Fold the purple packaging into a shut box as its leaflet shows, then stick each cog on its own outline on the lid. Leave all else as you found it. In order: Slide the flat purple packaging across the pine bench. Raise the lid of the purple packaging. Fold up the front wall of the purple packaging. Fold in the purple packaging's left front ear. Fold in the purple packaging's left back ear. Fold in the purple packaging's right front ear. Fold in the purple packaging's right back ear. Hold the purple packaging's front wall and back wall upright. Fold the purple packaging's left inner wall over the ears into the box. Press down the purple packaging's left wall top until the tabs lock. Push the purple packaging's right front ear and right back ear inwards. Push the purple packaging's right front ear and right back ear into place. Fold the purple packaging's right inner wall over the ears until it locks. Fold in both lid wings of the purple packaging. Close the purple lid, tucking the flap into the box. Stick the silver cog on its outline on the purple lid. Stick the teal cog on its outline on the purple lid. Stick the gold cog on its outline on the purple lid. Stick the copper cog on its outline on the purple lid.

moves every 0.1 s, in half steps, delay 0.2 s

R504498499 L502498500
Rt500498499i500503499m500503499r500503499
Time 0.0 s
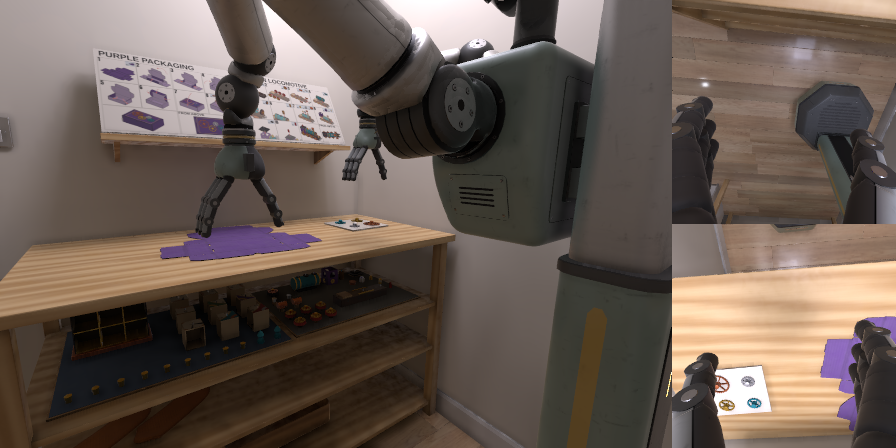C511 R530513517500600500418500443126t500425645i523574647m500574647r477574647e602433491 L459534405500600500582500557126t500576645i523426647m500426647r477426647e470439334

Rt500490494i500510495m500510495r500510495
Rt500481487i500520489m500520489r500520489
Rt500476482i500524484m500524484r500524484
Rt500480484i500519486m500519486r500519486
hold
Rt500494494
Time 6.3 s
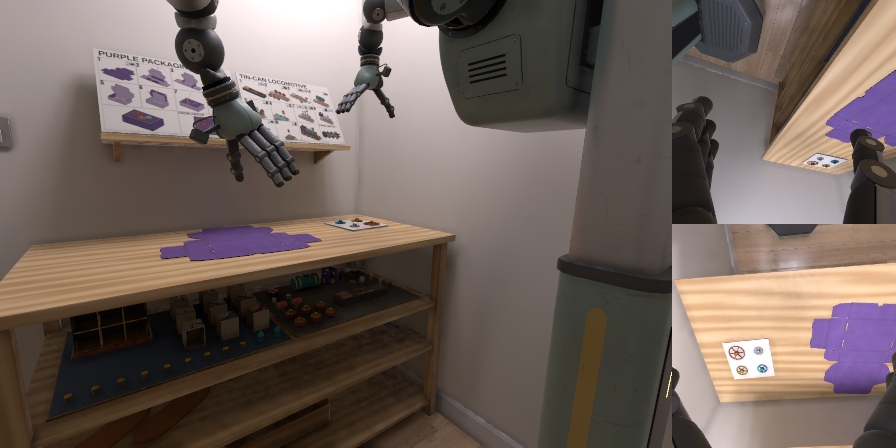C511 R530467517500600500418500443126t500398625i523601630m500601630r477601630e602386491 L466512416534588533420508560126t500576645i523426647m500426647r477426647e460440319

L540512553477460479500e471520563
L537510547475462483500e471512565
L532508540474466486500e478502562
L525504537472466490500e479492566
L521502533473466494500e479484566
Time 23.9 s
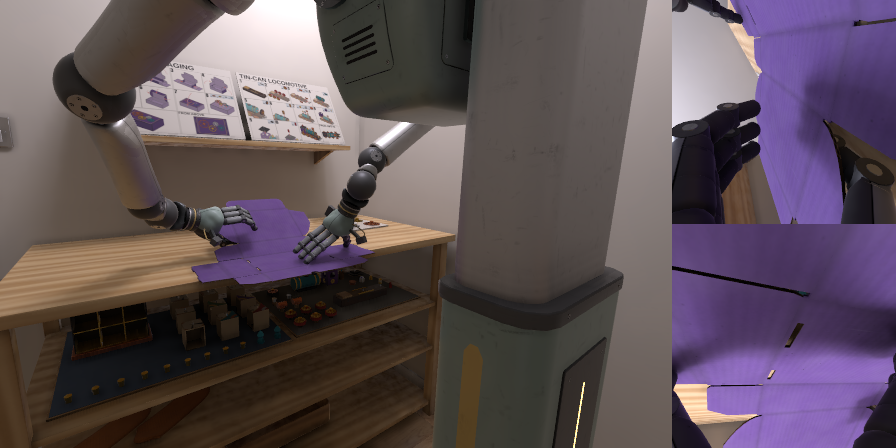C511 R495569479455585527440494420126t500397624i523603628m500602629r477603628e582462494 L438553483568532567442579522047t500533645i523469647m500469647r477469647e415479377

Re521528491 L510486482519512518500
R504520499499502506500 L505492491507506509500
Rt500504503i500494504 L502496498
L500498500500500500500
hold
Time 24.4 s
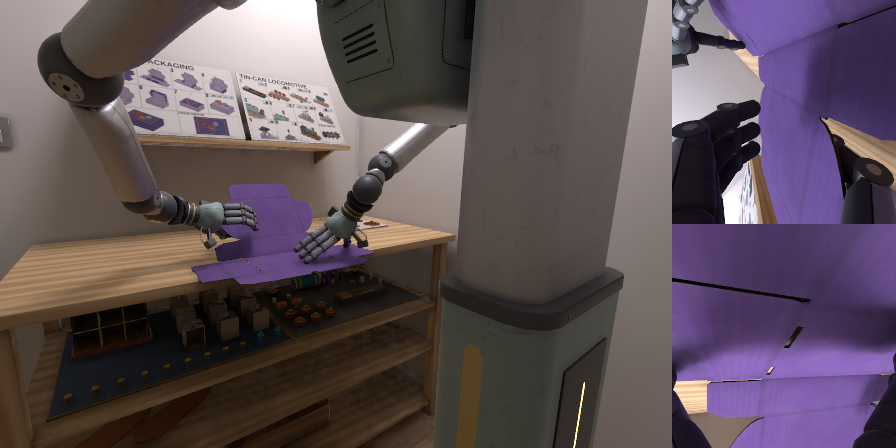C511 R495569479450581530440493420126t500396624i523603628m500602629r477603628e588466493 L440550478570532563434564540045t500532645i523469647m500469647r477469647e412473375

Rt500505503i500495504
R504520501499502504500t500505504 L503496495505504505500
L508492485514510516500
R504520499499502506500 L513490478521516523500
R504520499501502508500e513524492 L516490473524520527500
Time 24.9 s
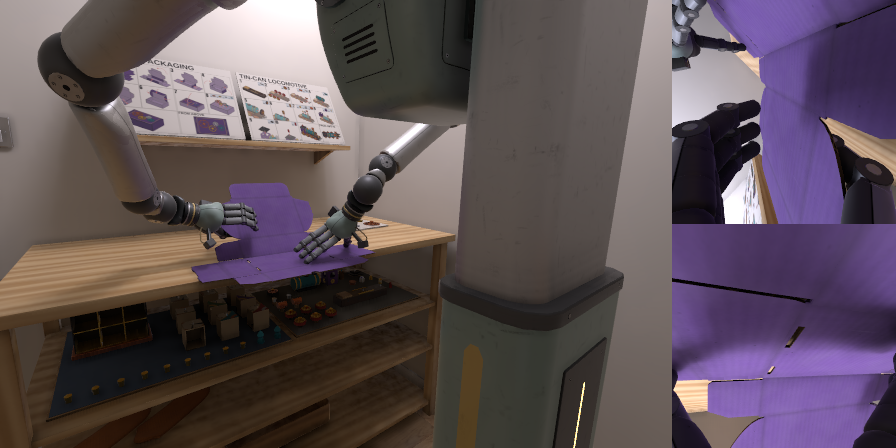C511 R496569479450581531440493420126t500397624i523603628m500602629r477603628e588466493 L440550478571532563434560544045t500532645i523469647m500469647r477469647e412473375

Rt500505504i500494505e515524492 L516490471526520529500e486476484
Ri500493505 L518490469529522530500e485482478
L520490467531522530500e484478476
L520494467533520532500e487482478
Rt500506504 L520498467533520532500t500496499e488486473
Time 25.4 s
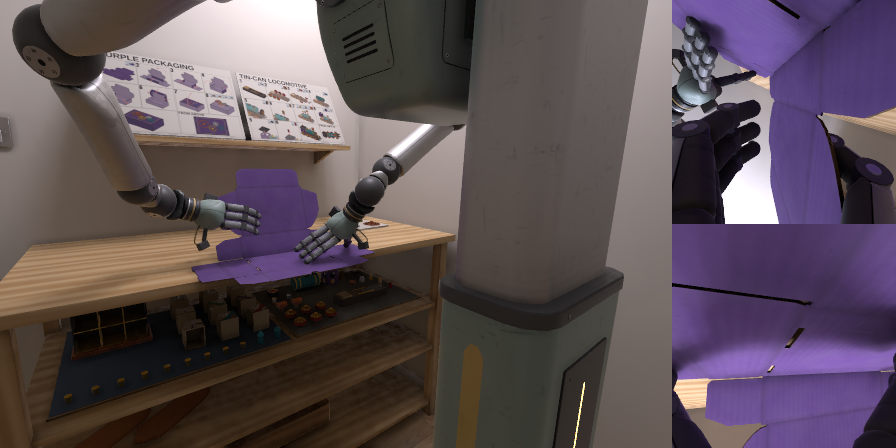C511 R496569479448579532440493420126t500397624i523603628m500602629r477603628e590468492 L444548470573536558432528568045t500532645i523469647m500469647r477469647e408466372

Ri500493505 L521500465535518533500e488488469
L523502464535516533500e487488465
L523504464535514535500e488494461
L523508464535514535500e492502459
L521514463533512536500t500497499e494508458
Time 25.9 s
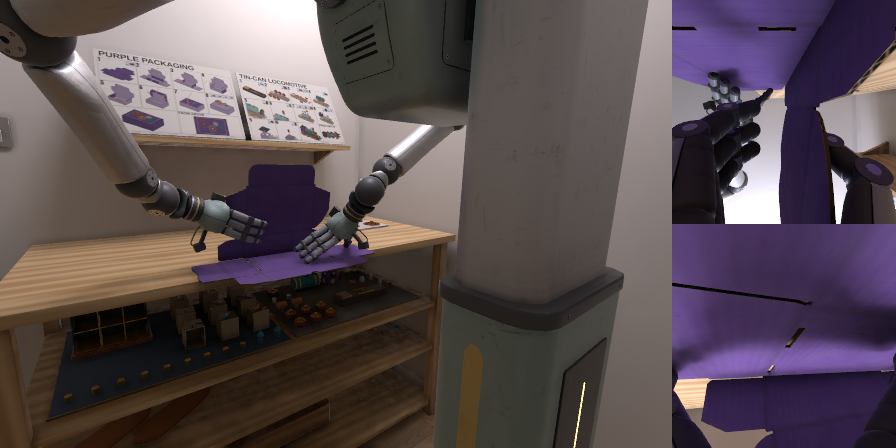C511 R496568479448579532440493420126t500397624i523603628m500602629r477603628e591468492 L450548461571539558443484580045t500532645i523469647m500469647r477469647e404462364

L520518467531510534500e497510464
L518520469529510530500e499516468
Rt500506504i500492505 L513516478521508523500e500514474
Lt500498500
Rt500506505i500492506 L495494511491496491500
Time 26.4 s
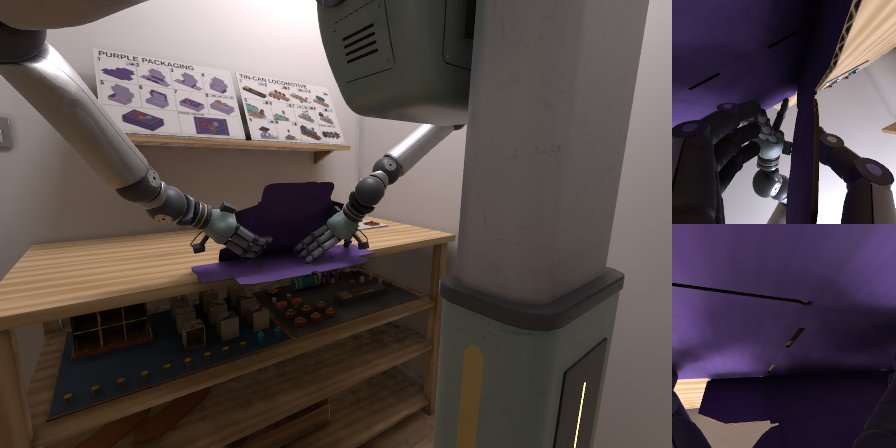C511 R496568479448579532440493420126t500397624i523603628m500602629r477603628e590468492 L455552452564542564462445575044t500531644i523469647m500469647r477469647e403464353

L484478531471490470500
L476472546457484456500t500499500
L473476550453482452500
L471482551453480452500
Rt500507505 L469488549453478454500t500500501
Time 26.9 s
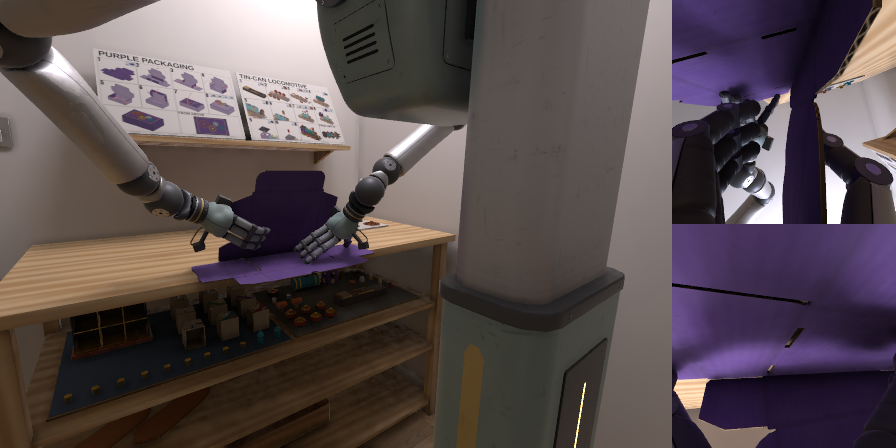C511 R495568479448579532440493420126t500397624i523603628m500602629r477603628e590468492 L451548458569541560447472580044t500531645i523469647m500469647r477469647e403465354

L468494545456476458500t500501500
L468496543456476462500
L464502533461472465500
L457504522467468470500
Rt500507505 L446504504475464481500
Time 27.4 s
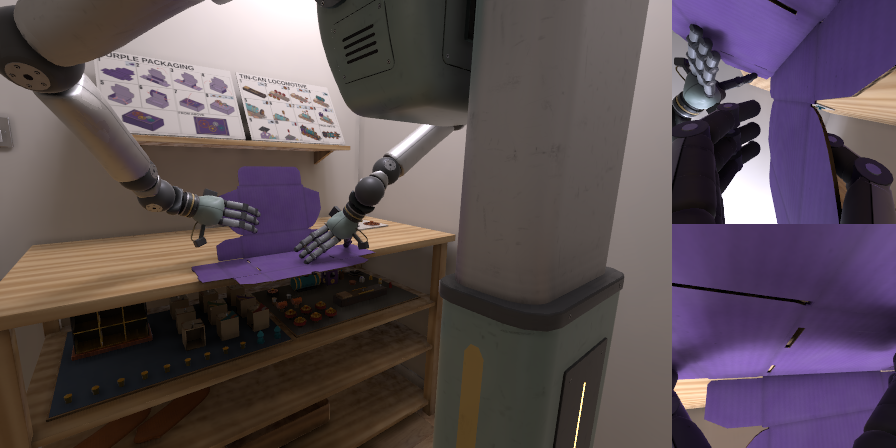C511 R496568479448579532440493420126t500397624i523603628m500602629r477603628e590468492 L442546470572537559431529566044t500531645i523469647m500469647r477469647e407471363

L438500489485460494500
Ri500491506 L434496475491460505500
Rt500507505 L430494465494460513500e483478426
Rt500507506 L445494471498468512500e488478445
L476498487e497492476
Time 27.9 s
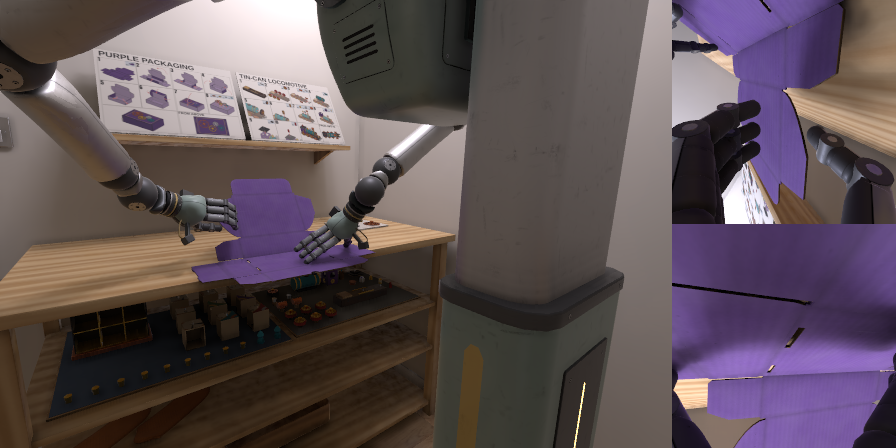C511 R496568479448579532440493420126t500397624i523603628m500602629r477603628e590468492 L425546469551542575416545531045t500532645i523469647m500469647r477469647e405473352

hold
L500500502500500502500
hold
Rt500508506
hold
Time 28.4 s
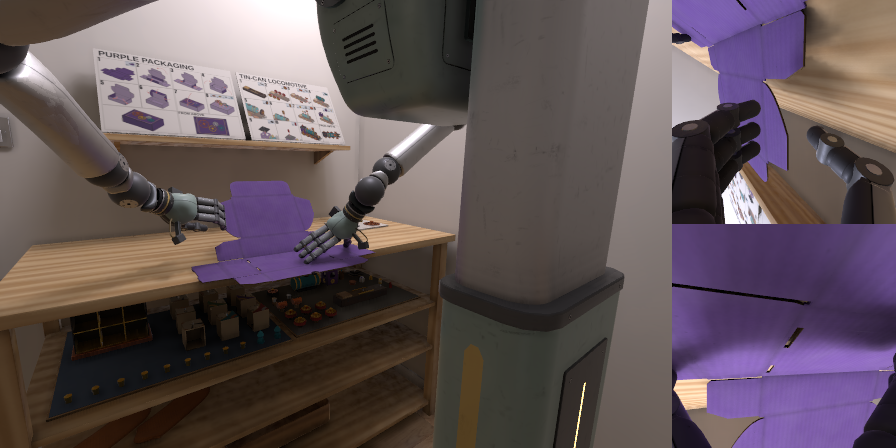C511 R495568479448579532441493420126t500397624i523602629m500602629r477603628e591468492 L420546466541545580412541522045t500532645i523469647m500469647r477469647e404470345

Rt500509506
Rt500509506 L502502502
Rt500509506i500493505
Rt500509506
Rt500509506
Rt500508507i500492506
R504520499496502503500 L502498500501502504500t500502500i500498500m500498500r500498500
R502514500490502499500 L500492484503510524500t500506500i500495500m500495500r500495500
R502506502483502494500t500509507 L497484468507520548500t500509500i500492500m500492500r500492500
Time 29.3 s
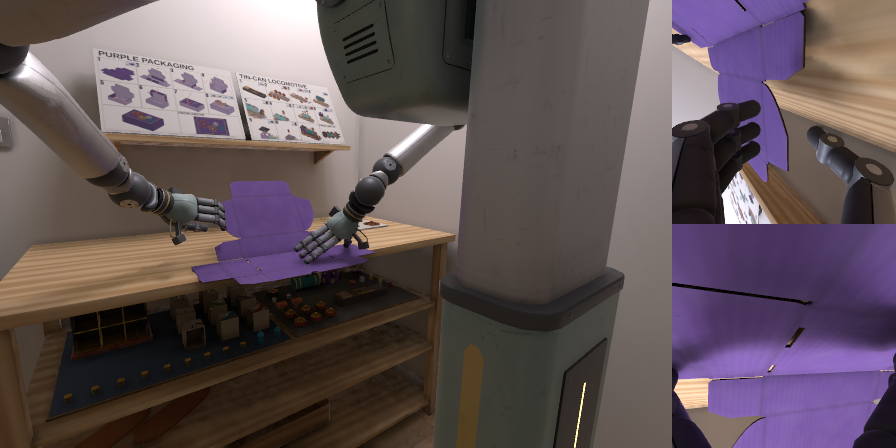C511 R496568479448579532440493420126t500397624i523603628m500602629r477603628e590468492 L420546466541545580412541522045t500532645i523469647m500469647r477469647e404470345

R502500502479502493500 L496478458511528565500t500511500i500490500m500490500r500490500
R502498500475502493500 L497474454510532571500t500512500i500489500m500489500r500489500
R500500500475502491500i500502499 L501474449508534570500t500513500i500488500m500488500r500488500
R498504500477504491500i500506495 L507478449503532562500t500512500i500488500m500488500r500488500
R496506503476508489500i500506495 L517486449497524549500t500509500
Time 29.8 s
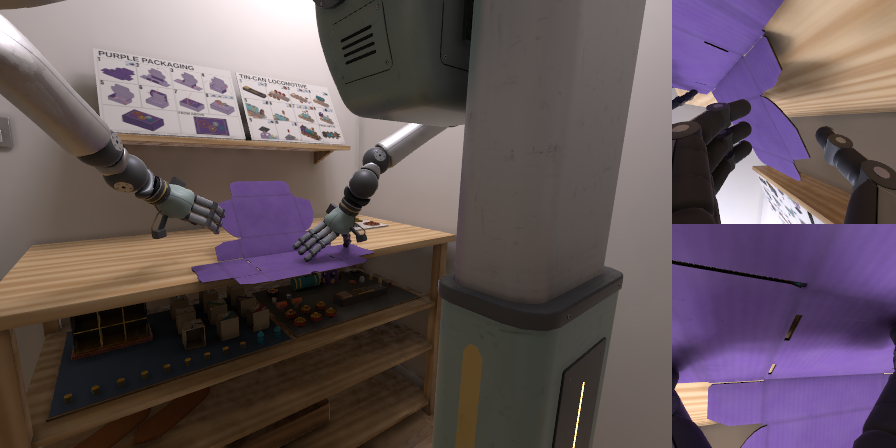C511 R495567480455586523439489422126t500398625i523596634m500602629r477603628e589465493 L418542457533556576409497542066t500542645i523459647m500459647r477459647e401460337

R494508503474510488500e468490503 L531494447493516537500
R495510505476512487500 L555506444492506527500
R495510505480512487500 L578516436491500523500
R495510505482514488500 L594526436493498519500e504506483
R495510505486514490500 L601532441494498515500
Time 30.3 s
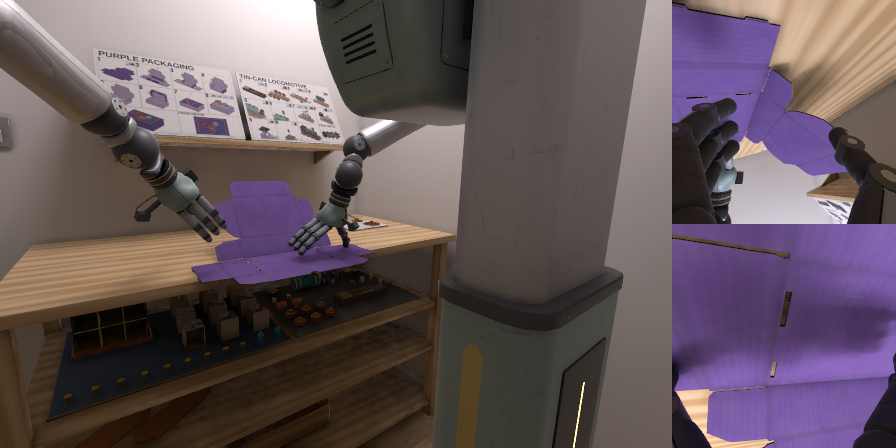C511 R493567481469594511431485429126t500398625i523600630m500602629r477603628e579461494 L425540442519570569428462558089t500554645i523447647m500447647r477447647e402453326

R497512505493514491500 L598536454495498511500
R497514505497512492500t500507506 L596538466499496508500
R497522505503512492500 L596542478501496508500
R498530502507510491500t500506505 L593544485503498506500
R500524500505506495500 L580548495503498504500
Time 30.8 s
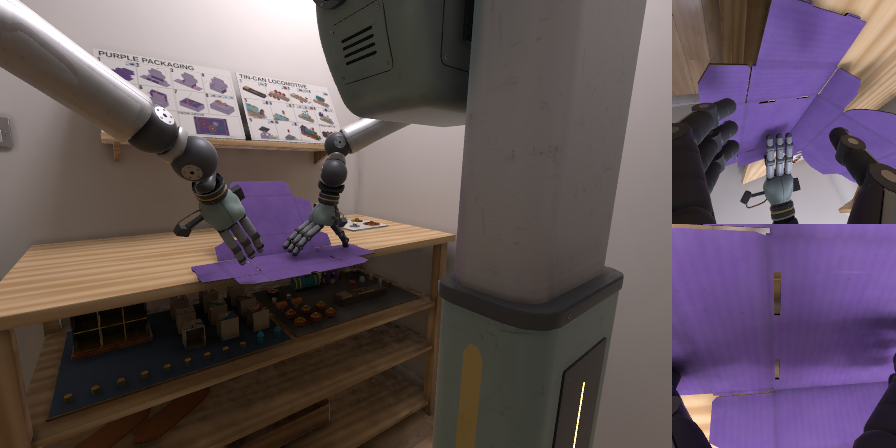C511 R492569484483598508421491439126t500399626i523600630m500602629r477603628e568462493 L451549428508575566432455559090t500554645i523447647m500447647r477447647e403459326

Rt500506505i500501499 L557550504e517562552
R504520499 L534556515e517550548
Rt500505504 L519558518e516542540
L505542518
L495520521
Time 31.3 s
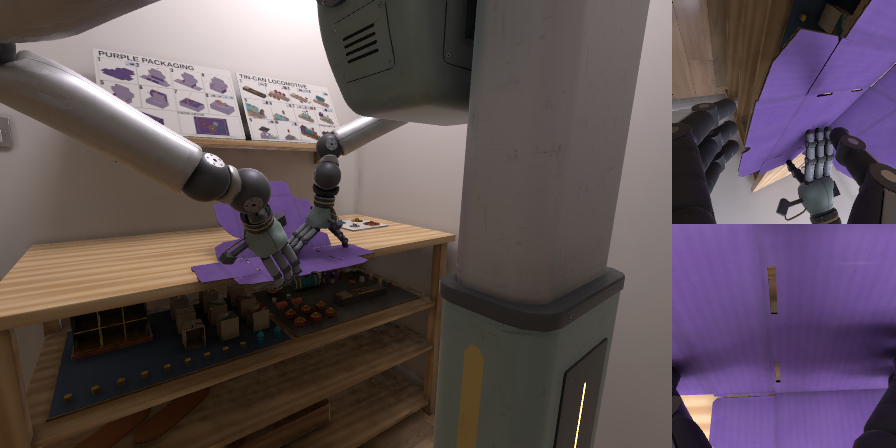C511 R491570484488598513419497441126t500399626i523602628m500602629r477603628e562463491 L469563427504574567433452557090t500554645i523447647m500447647r477447647e406476339

R504518499 L484508531
Rt500505504 L481500535500500502500
L487480522
L495462509498500502500
Rt500504504 L499452506495500507500
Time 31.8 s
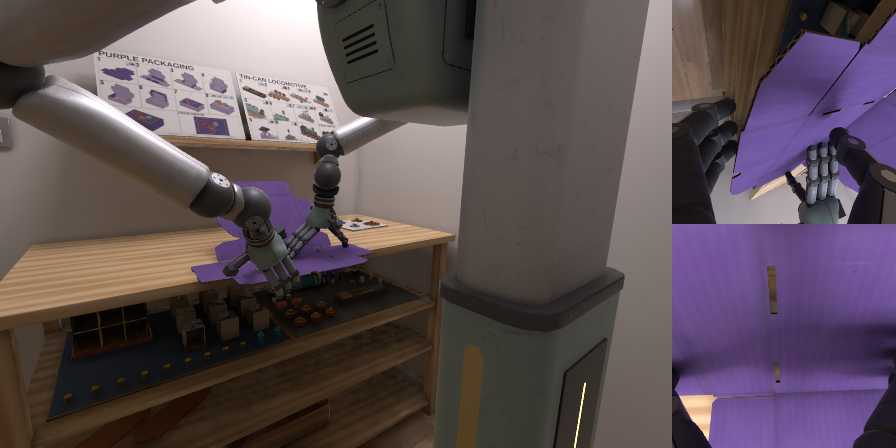C511 R491570484488598512419497441126t500398625i523603628m500602629r477603628e562463491 L467569434504574567433452557090t500554645i523447647m500447647r477447647e407479345

L499446510493500509500r500503500
L498448516492500511500
L493452525488500512500r500506500e492464556
L489458536486502512500r500507500
L484464543481502511500r500508501
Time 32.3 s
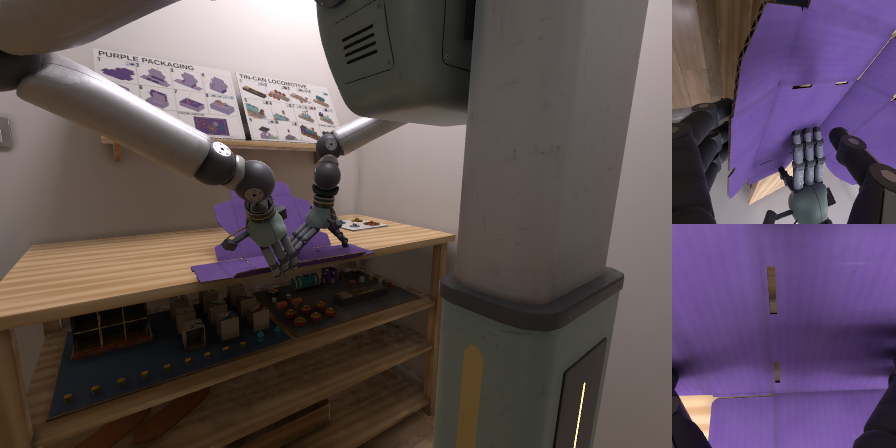C511 R491570484488598512419497442126t500398625i523602628m500602629r477603628e562463492 L465558437498577564437450559089t500554645i523447647m500447647r477443646e405473348

Rt500504504 L483476549481502509500r500509501
L486484555483500506500m500502500r500510501
L489492550486500504500m500503500r500510501
L488498544488500504500i500502500m500504500
L487508536490498501500r500508500
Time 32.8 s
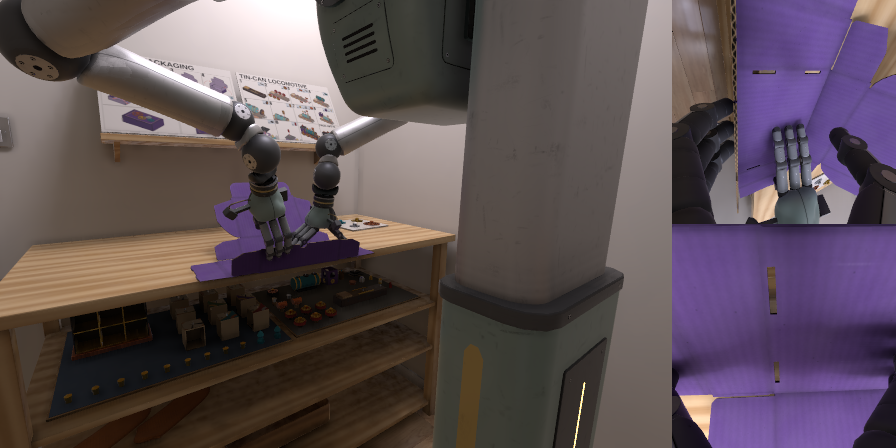C511 R491570484488598513418497443126t500398625i523602628m500602629r477603628e562463491 L462550447492585552444453568092t500554645i523445647m500445646r477445646e407466369

L488512530494498501500i500503500
L490510518494498501500i500504500
L494506503494496501500r500504501
Rt500503503 L495498482494486499500i500504501m500503501r500502501
L494492458493478497500i500504501
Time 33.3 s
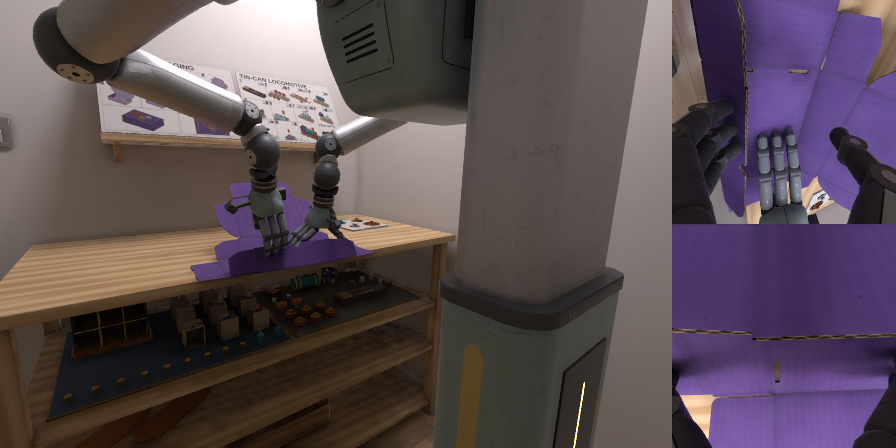C511 R490570485488598513418497443126t500398625i523602628m500602629r477603628e562463491 L459552455491589544445459572090t500555645i523445646m500447646r477450646e410465378

L491490439493470497500i500501500m500500501r500501500
L488490429493464495500i500499500m500498500e490492487
L485490425493460493500r500501500e490482489
L484492430493458491500r500501500e491466495
L481496434488454490500i500499500e493450505
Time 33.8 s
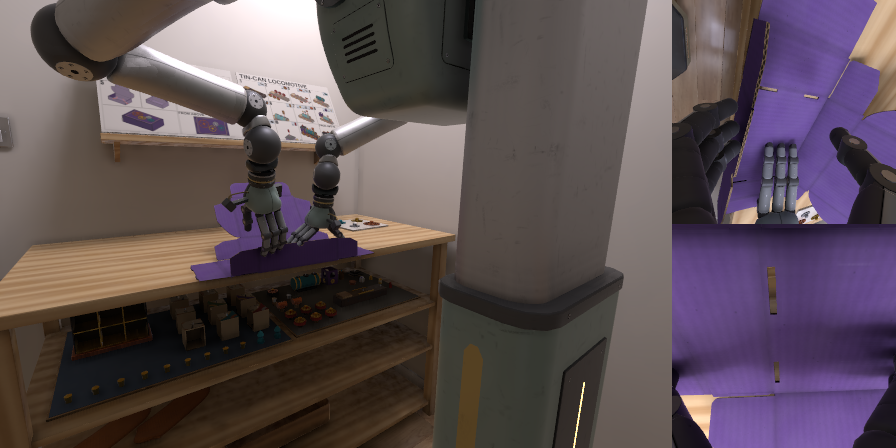C511 R490570485488598513418497443126t500398625i523602628m500602629r477603628e562463491 L457549443486592537429465560089t500555645i523448647m500448647r477449647e409463377

L477500441482450486500r500498500e493446507
L474500445478446485500e495438509
L468500446476442485500e495434505
Rt500503502 L468500446478440485500r500498500e495450491
L467502440480436487500r500499500e486476470
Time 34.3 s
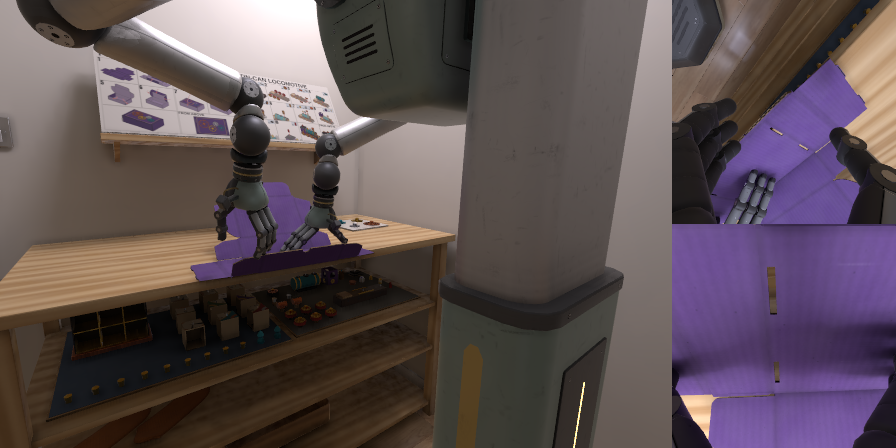C511 R490570485488598513418497443126t500398625i523602628m500602629r477603628e562463491 L451549426484597518406479526090t500555645i523447647m500447647r477449647e407450377

L471514435490436487500
L472530429498438488500
L475548425502440488500
L478554432504446487500
L488534459503466492500
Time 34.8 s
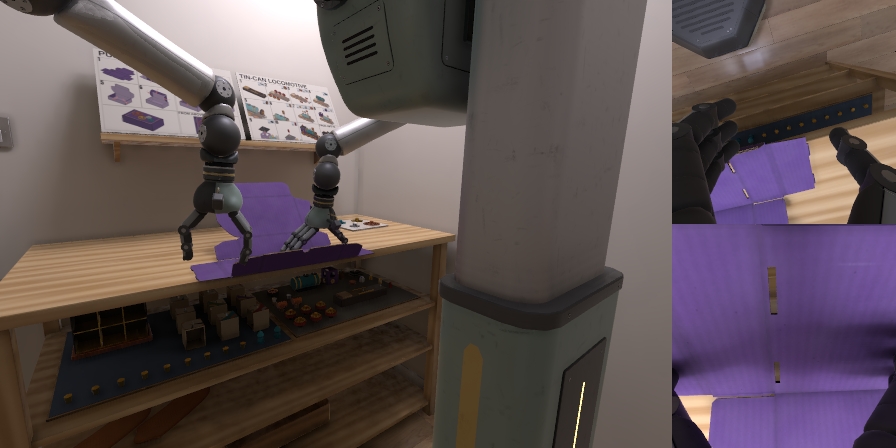C511 R491570485488598513418497443126t500398625i523603628m500602629r477603628e562463491 L442552408493600499405493470090t500554645i523447647m500447647r477447647e402446364

Rt500502502 L496510486
L502500502
hold
Ri500500501 L502498502500500500500
hold
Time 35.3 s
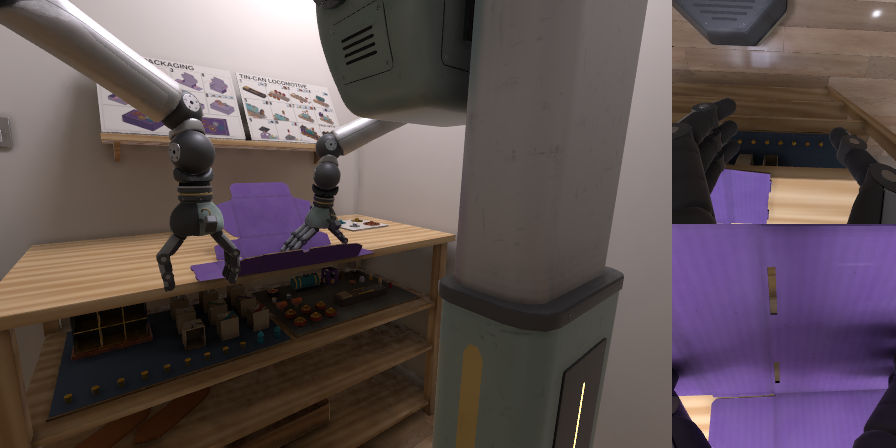C511 R490570485487598512418497443126t500398625i523602628m500602629r477603628e562463491 L439560399500600500416500446090t500554645i523447647m500447647r477447647e400451349

Lt500503500i500497500m500497500r500497500
Rt500502503i500497502 Lt500516498i500484498m500484498r500484498
Ri500498501 Lt500533491i500469493m500467492r500469493
Ri500496502m500501499 Lt500541483i500458484m500462486r500458484
Rt500503503i500494504 Lt500533483m500467483
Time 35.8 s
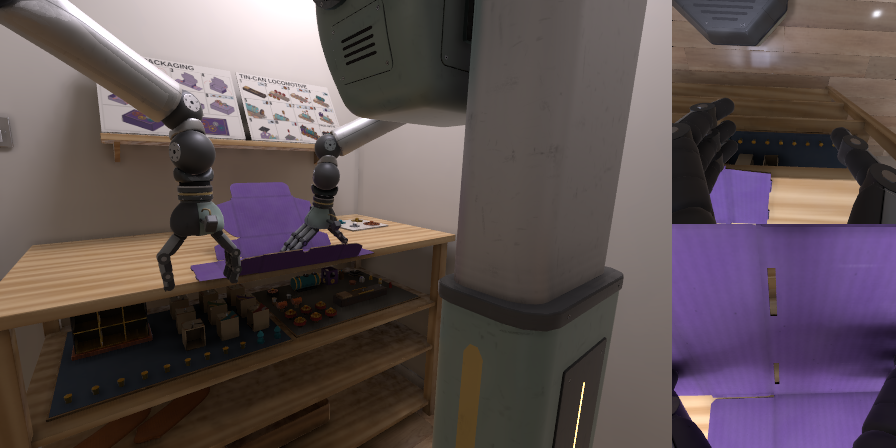C511 R490571484488598513418498443126t500397624i523606626m500602629r477603628e562463491 L439560399500600500416500446098t500558645i523442647m500442647r477443647e400451349

Lt500519488i500480488r500480488
Rt500504503i500495503 Lt500511491m500490493
Li500496497
Rt500505504 Lt500504496
R512516498500498500500i500495503 Lr500499499
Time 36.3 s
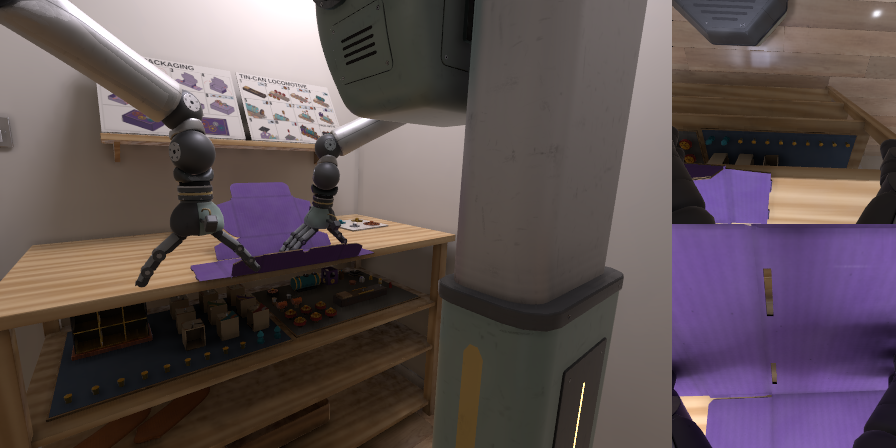C511 R490570484487598512418497442126t500396624i523603628m500602629r477603628e562463491 L439560399500600500416500446126t500598629i523399630m500400630r477399630e400451349

R512518498500494500500t500505504
R512518496500490498500i500495503
R513518494500488500500
R511518494502486500500t500505504
R511518494502486500500t500506504i500495503
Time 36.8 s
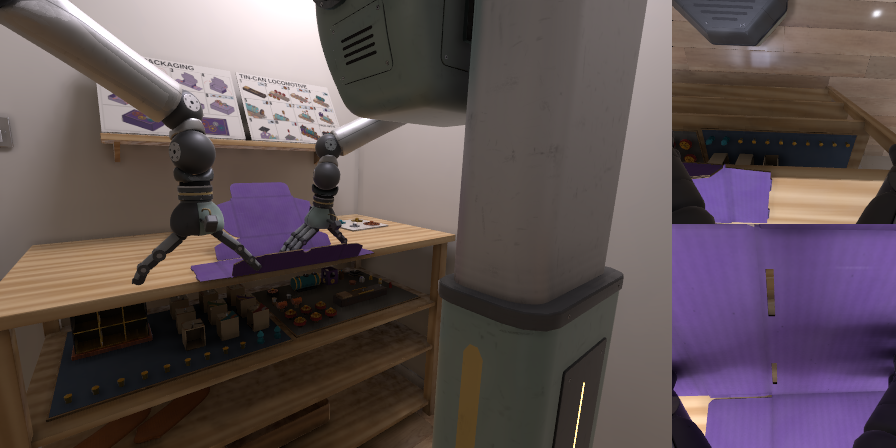C511 R490570484488599512420497441126t500397624i523603628m500602629r477603628e562463491 L439560399500600500416500446126t500602625i523398629m500398629r477398629e400451349

R511518494500488500500
hold
R508518497t500505504
R506518499500496500500
hold
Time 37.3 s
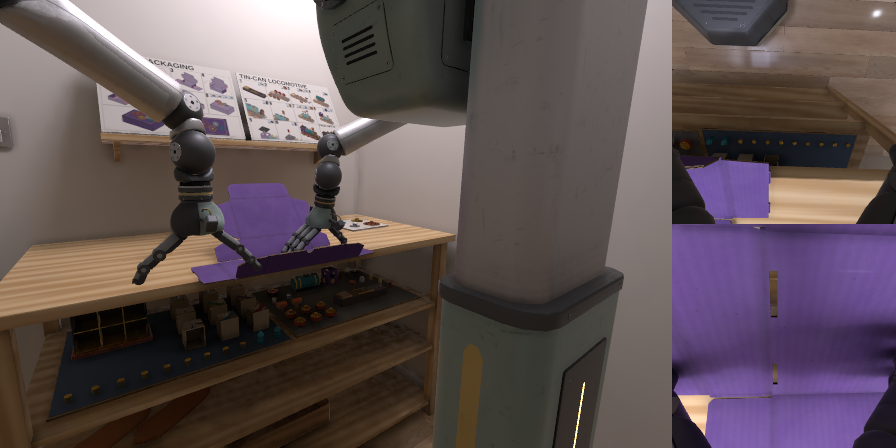C511 R491570483487598511423497436126t500398625i523602628m500602629r477603628e563463492 L439560399500600500416500446126t500602625i523398629m500398629r477398629e400451349

R506518499502496500500
hold
hold
L506506511497498507500
Rt500505505 L508512525494496513500
Ri500496503 L493508548495496509500
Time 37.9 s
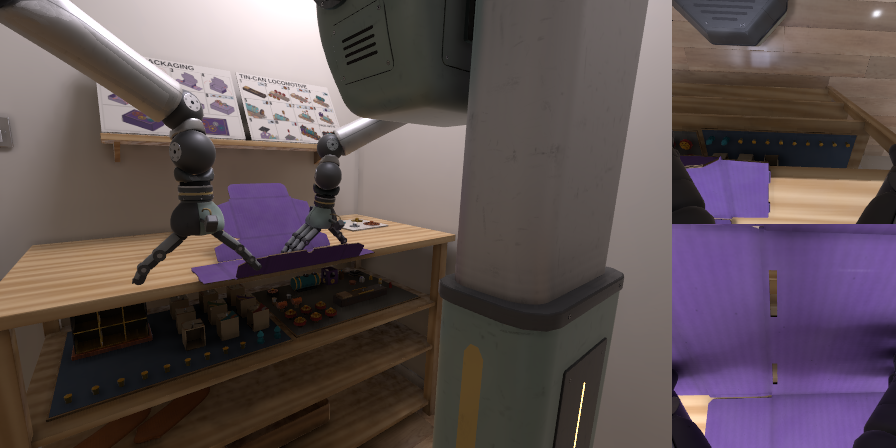C511 R491570483487598511423497436126t500397624i523602629m500602629r477603628e563463492 L439560399500600500416500446126t500602625i523398629m500398629r477398629e400451349

L473500564498498500500
Rt500506505 L462496572501500496500
L462494574503500495500
L470492573505500495500
Rt500506505 L482492571505498495500
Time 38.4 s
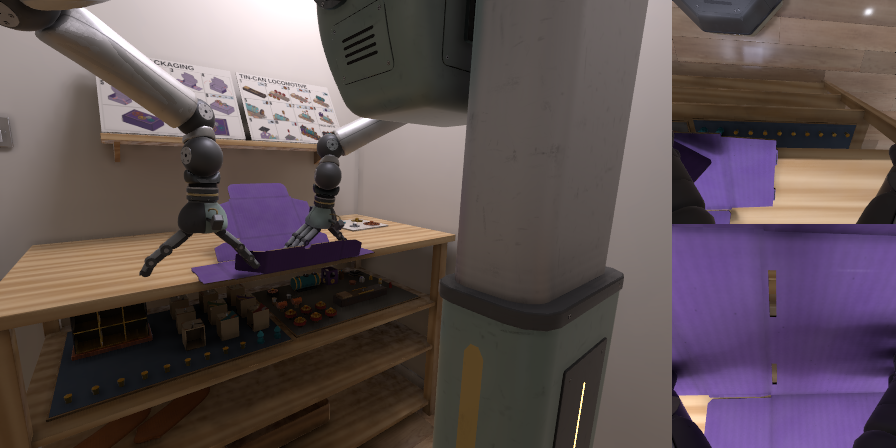C511 R491570483487598511423497436126t500397624i523602628m500602629r477603628e563463492 L435561412496600497417495444126t500602625i523398629m500398629r477398629e402452362

L508492557
L534492540500500498500r500499499
Rt500507505 L547492530
L547496522e516500540
L546502510500500502500i500498498
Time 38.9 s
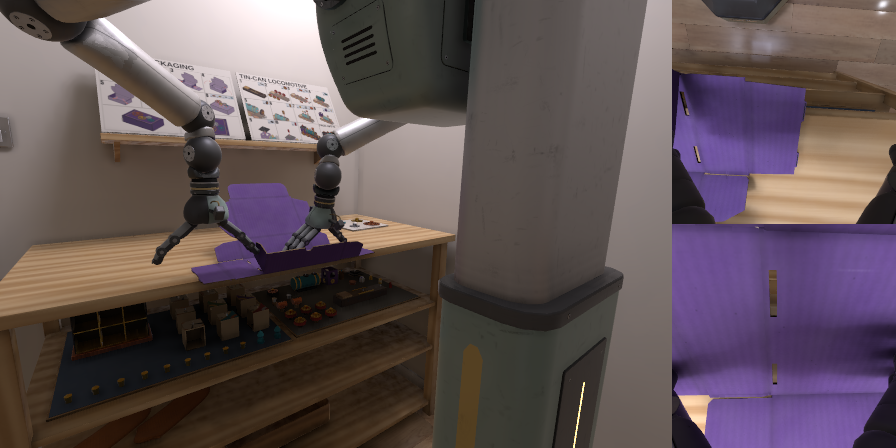C511 R491570483487598511423497436126t500397624i523603628m500602629r477603628e563463492 L433559428500600500417500444126t500602625i523399630m500398629r477398629e405452371

Rt500506505 L540506500499500504500
L535510493497500505500i500498498
Ri500494504 L527508492497500505500
L508502497
L484494500502500498500
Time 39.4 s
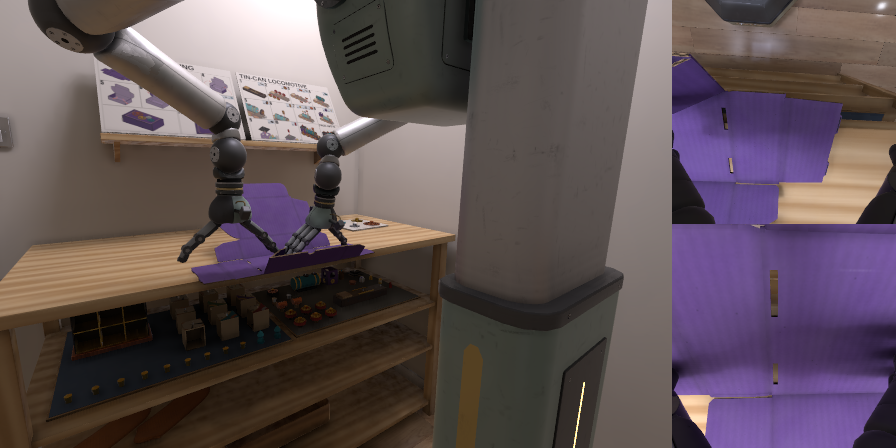C511 R491570483487598511423497436126t500398625i523603628m500602629r477603628e563463492 L445560430498600498417497444126t500602625i523398629m500398629r477397628e409454380

L450490501503500495500
L423488501503500495500
L410494491
Rt500506506 L404500481i500501500
L397504484e486486458
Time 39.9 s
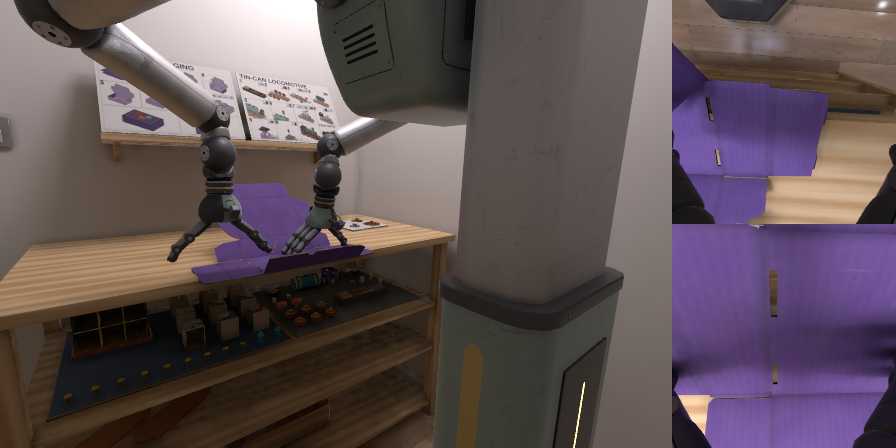C511 R491570483487598511423497436126t500397625i523603628m500602629r477603628e563463492 L436559430499600500417499444126t500602625i523397628m500398629r477397628e406452374

L393504499500500500500
L405504528
L421506554498500502500i500497498
L431508581497500507500
Rt500507506 L437508596495500509500
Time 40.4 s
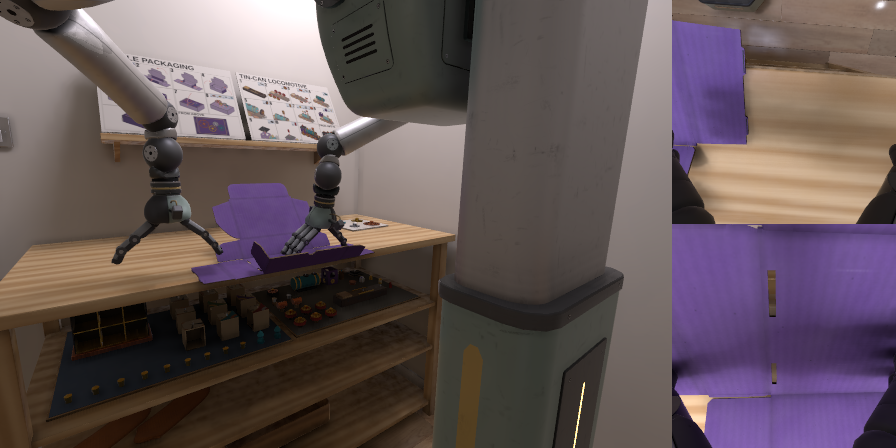C511 R491570483487598511423497436126t500397625i523602629m500602629r477603628e563462492 L409560430500600500417500444126t500602625i523401631m500398629r477397628e403450367

L454506589495500509500
Rt500508506 L476506574495500511500
Ri500496503 L511506561495500511500
L540504555497500507500e554510567
L546502526
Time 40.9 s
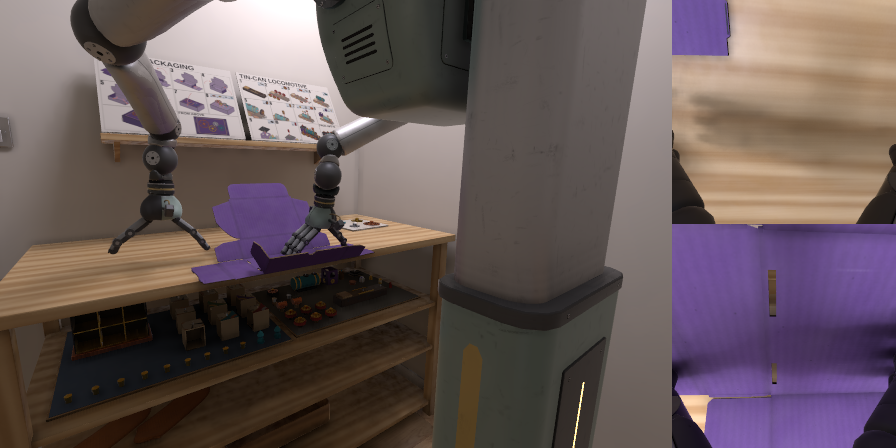C511 R491570483487599511423497436126t500397625i523602629m500602629r477603628e563462492 L394562451494600496417493444126t500602625i523398629m500398629r477397628e416455392

L539498492
L542496458502500498500
L552494438503500495500
L555492436505500493500
L556490442505500491500
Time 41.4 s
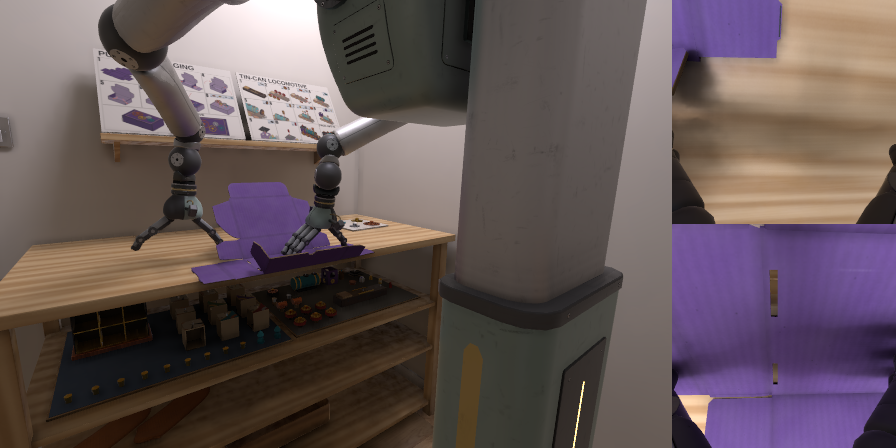C511 R491570483487598511423497436126t500397625i523603628m500602629r477603628e563462492 L405562455492600494418490444126t500602625i523398629m500398629r477397628e418454395

Ri500494504 L555488458505500491500i500499499
L555488478505502491500e486494472
L555488506503502493500i500498498e503494508
L554488527
Ri500495504 L545494532
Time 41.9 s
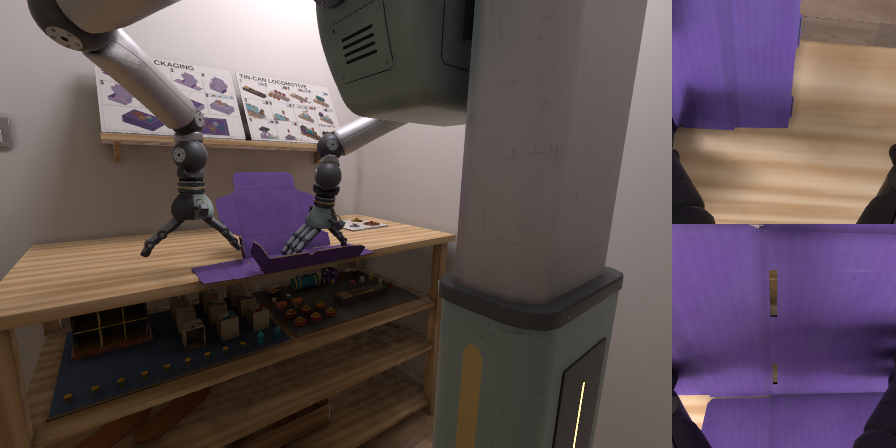C511 R491570483487598511423497436126t500397625i523602628m500602629r477603628e563462492 L420559442499600500417499444126t500602625i523399629m500398629r477397628e408452379

L533500530498500502500i500499500
L520506529497500505500
L510512531497500505500
L506512529497500505500i500501500
L504510526497500505500r500499499
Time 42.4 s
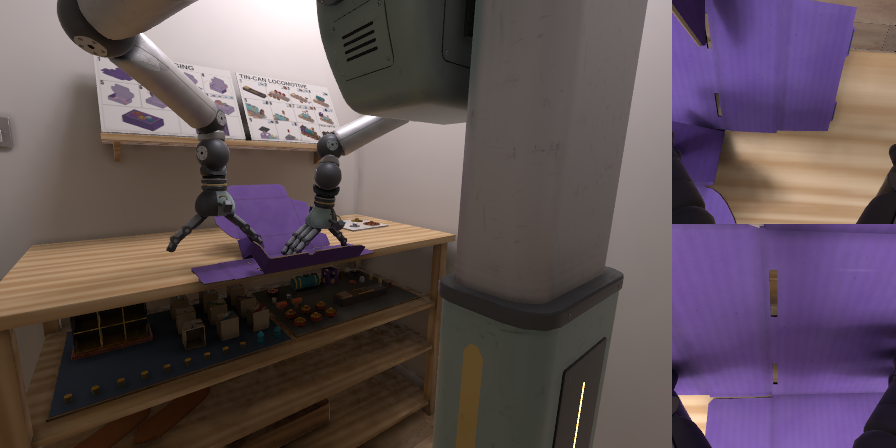C511 R491570483487598511423497436126t500397625i523603628m500602629r477603628e563462492 L430559449498600499417498444126t500602625i523397628m500398629r477398629e413453388

Ri500493505 L502506516
Lr500499499
hold
Rt500508507
hold
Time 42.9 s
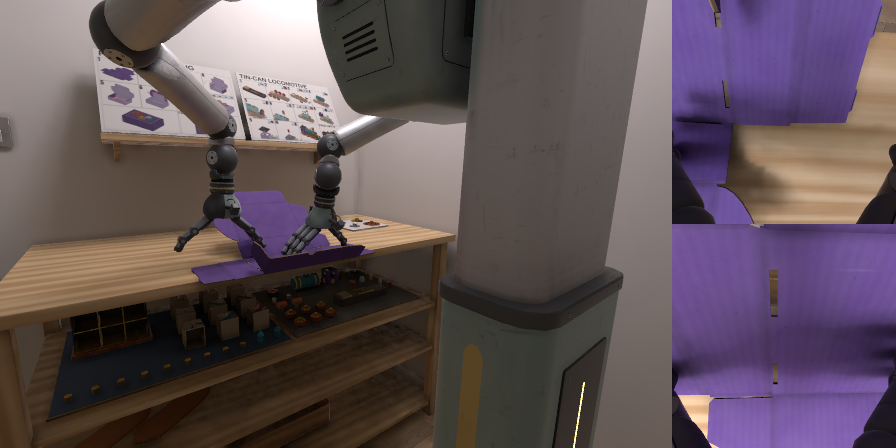C511 R491570483487598511423497436126t500397625i523603628m500602629r477603628e563462492 L431561454496600497417495444126t500602625i523399629m500398629r477398629e418454394

hold
L500500500
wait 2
L497488476502500498500t500497503i500504502m500504502r500504502
L494478454503500495500t500493506i500508505m500508505r500508505
L497478450505498493500t500490509i500510507m500511507r500511507
L510486458t500488510i500511507m500510507r500510507
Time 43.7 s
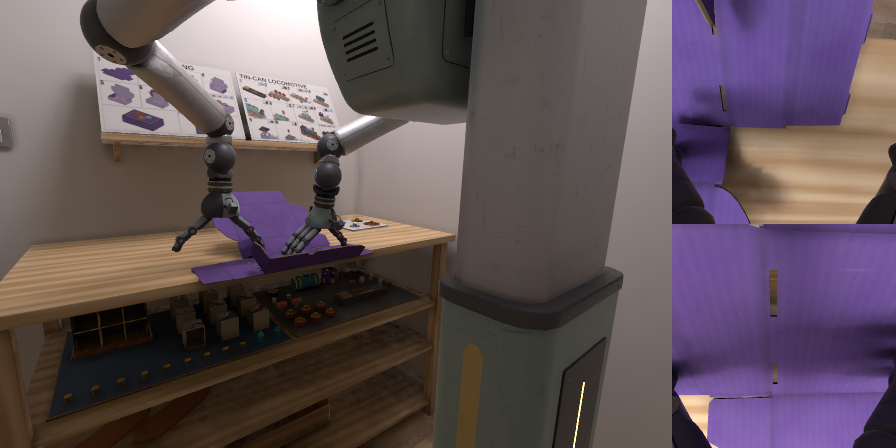C511 R491570483487598511423497436126t500397625i523602628m500602629r477603628e563462492 L430559451497600498417496444126t500601626i523402632m500401631r477401631e416454392

L533494479502500498500t500489509i500511507m500511507r500511507
L553498501t500496503i500501500m500502501r500502501e508500517
L558504512t500487507i500505502m500507503r500506503
L552510513t500478510i500510504m500511505r500511505
L539526507t500471511i500514507m500515507r500515507
